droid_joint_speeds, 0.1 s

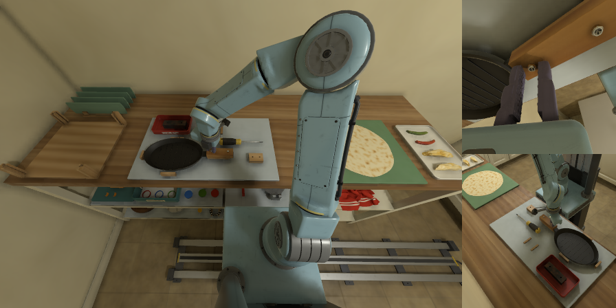R joints 2 30 54 121 -48 53 -96, 375 263 73, 0 1 -100, -41 -91 -1, 17. Torso joints 474. Camera 10 185 589, 56 1 -83, 1 -100 0

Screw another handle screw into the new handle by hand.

[0.28, 0.27, 0.46, -0.03, -0.48, 0.27, -1.71, 0.77, 0.002]
